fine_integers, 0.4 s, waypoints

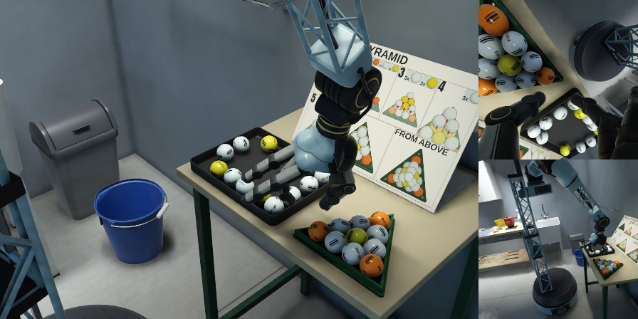R 364 -469 94, -1 21 -98, -60 78 17, 47, tips 0 -36 176, 30 125 157, 0 34 178, -30 124 157. Camera -353 -852 736, 66 51 -56, 59 -80 -3
36448,-46876,9378,-9732,29112,3122,4656,0,-3592,17579,3034,12498,15667,0,3394,17793,-3034,12414,15731

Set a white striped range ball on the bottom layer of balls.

40122,-30696,9382,-9660,30135,4233,4595,0,-3603,17572,3034,12541,15688,0,3410,17789,-3034,12446,15703
